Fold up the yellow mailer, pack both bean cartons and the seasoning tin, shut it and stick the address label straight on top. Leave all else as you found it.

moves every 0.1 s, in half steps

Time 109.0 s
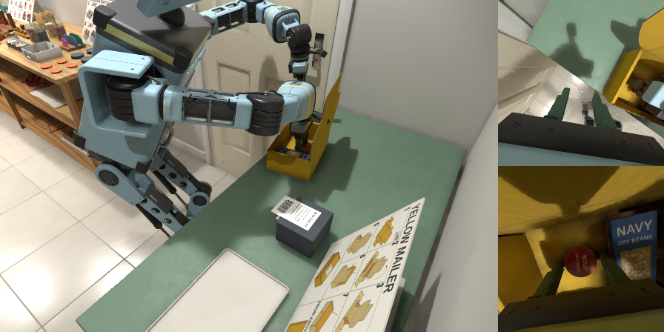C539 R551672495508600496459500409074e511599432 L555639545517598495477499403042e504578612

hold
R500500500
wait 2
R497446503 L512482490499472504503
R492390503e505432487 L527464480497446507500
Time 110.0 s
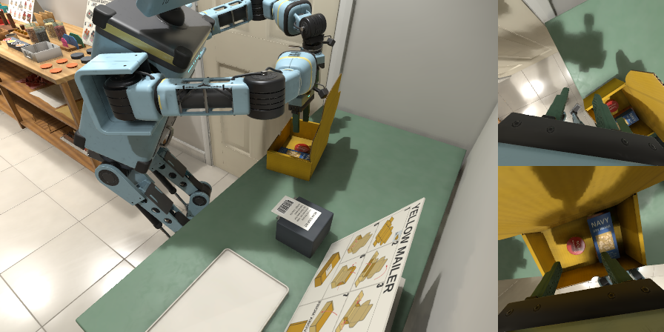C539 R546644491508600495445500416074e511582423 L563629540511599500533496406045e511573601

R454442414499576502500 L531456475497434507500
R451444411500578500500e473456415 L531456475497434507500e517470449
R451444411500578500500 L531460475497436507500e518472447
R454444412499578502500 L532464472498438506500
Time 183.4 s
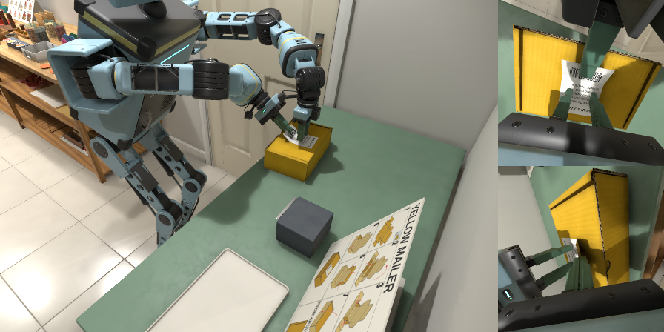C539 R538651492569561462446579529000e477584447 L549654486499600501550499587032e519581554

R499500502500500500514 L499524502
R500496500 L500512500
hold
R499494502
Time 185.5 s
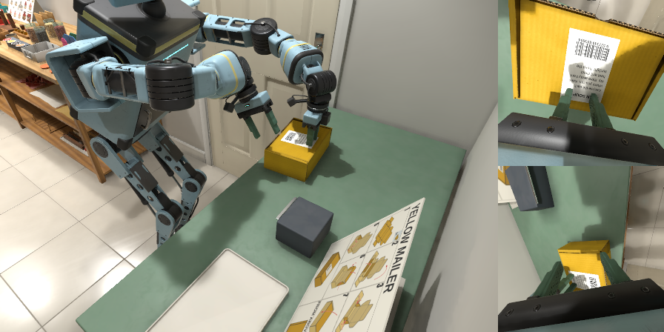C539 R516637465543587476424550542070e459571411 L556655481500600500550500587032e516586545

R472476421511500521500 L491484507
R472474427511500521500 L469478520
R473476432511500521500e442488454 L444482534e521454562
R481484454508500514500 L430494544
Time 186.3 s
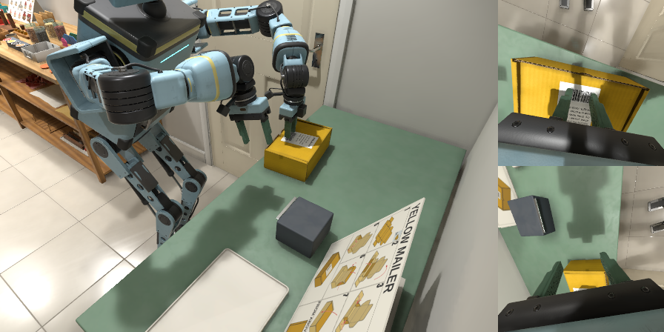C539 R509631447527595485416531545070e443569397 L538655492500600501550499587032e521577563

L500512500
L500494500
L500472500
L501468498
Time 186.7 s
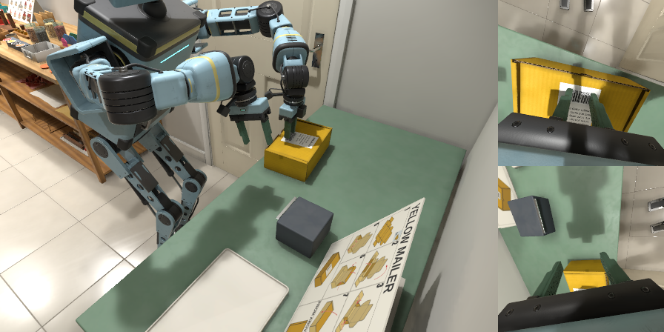C539 R509631447527595485417531546070e443569397 L538653492500600501550500587032e521576563

L500482500
hold
hold
L518462531500500500538
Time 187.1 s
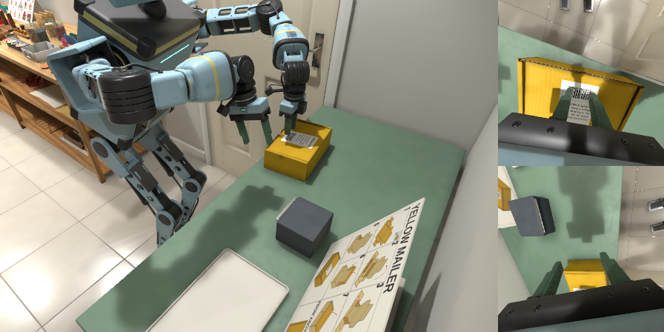C539 R509631447527595485417531546070e443569397 L538651492500600501550500587032e521575563

L537428561
L549428585
L551450596e500474579
L556464601e495478580
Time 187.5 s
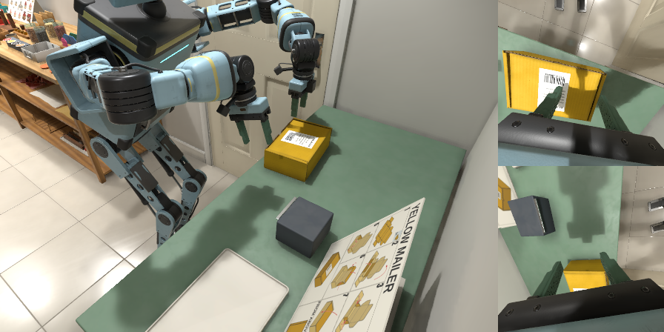C539 R509631447527595485417531546070e443569397 L548638509500600500550500587070e521568579

L558470601
L557472603
L553472597
L535482560
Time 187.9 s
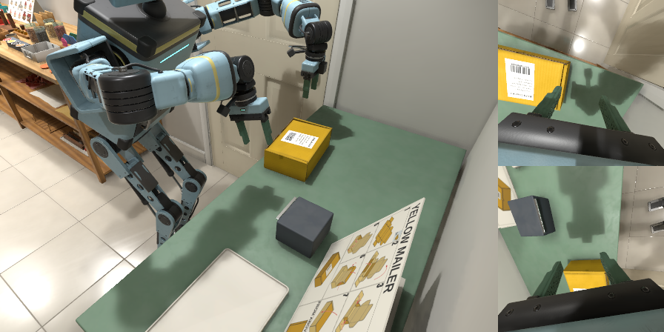C539 R509631447527595485417531546070e443569397 L560631531500600500550500587070e519566595

L512494519
hold
hold
hold
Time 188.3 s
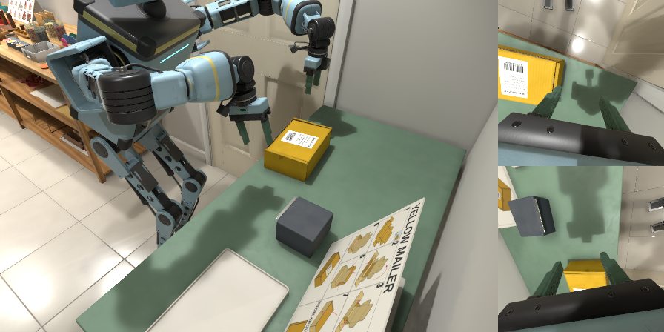C539 R509631447527595485417531546070e443569397 L561630533500600501550499587070e519566597

hold
hold
L500500500
hold
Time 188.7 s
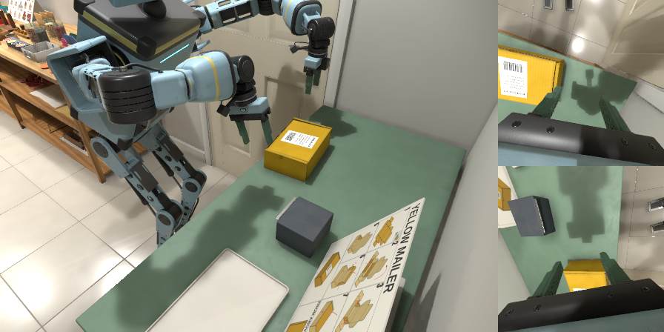C539 R509631447527595485417531546070e443569397 L561630533500600501550499587070e519566597

hold
hold
hold
hold
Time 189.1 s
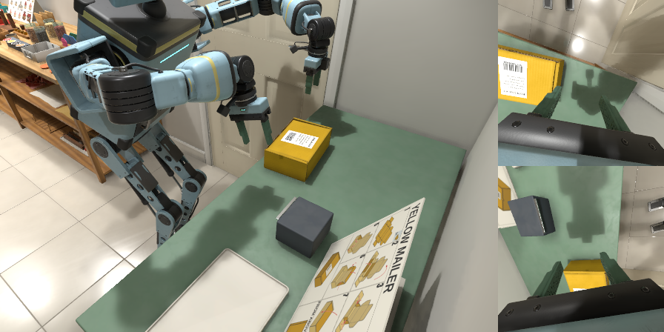C539 R509631447527595485417531546070e443569397 L561630533500600501550499587070e519566597

done
